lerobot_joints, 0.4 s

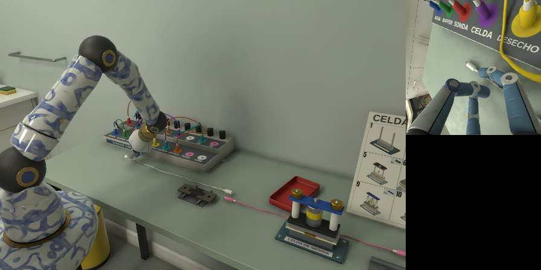R joints 12 42 9 108 61 46 44, 535 136 38, 12 70 -71, -12 -69 -71, 24, tips 0 22 119, 16 10 146, -17 10 147. Torso joints 537. Base. Camera -262 -752 626, 75 52 -41, 55 -83 -5
{"j1.pos": 12.4, "j2.pos": 41.6, "j3.pos": 9.1, "j4.pos": 108.2, "j5.pos": 61.3, "j6.pos": 45.8, "j7.pos": 43.9, "grip.pos": 17, "thumb_x.pos": 0.0, "thumb_y.pos": 21.5, "thumb_z.pos": 119.4, "index_x.pos": 16.3, "index_y.pos": 9.8, "index_z.pos": 146.1, "middle_x.pos": -16.6, "middle_y.pos": 9.6, "middle_z.pos": 146.6, "t1.pos": 536.7, "forward.pos": 0.0, "left.pos": 0.0, "turn_left.pos": 0.0}

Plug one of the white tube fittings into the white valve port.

{"j1.pos": 11.1, "j2.pos": 45.1, "j3.pos": 10.2, "j4.pos": 106.7, "j5.pos": 62.4, "j6.pos": 43.7, "j7.pos": 42.3, "grip.pos": 17, "thumb_x.pos": 0.0, "thumb_y.pos": 21.4, "thumb_z.pos": 119.4, "index_x.pos": 16.4, "index_y.pos": 9.8, "index_z.pos": 146.1, "middle_x.pos": -16.8, "middle_y.pos": 9.8, "middle_z.pos": 146.7, "t1.pos": 536.7, "forward.pos": -0.1, "left.pos": 0.0, "turn_left.pos": 0.0}
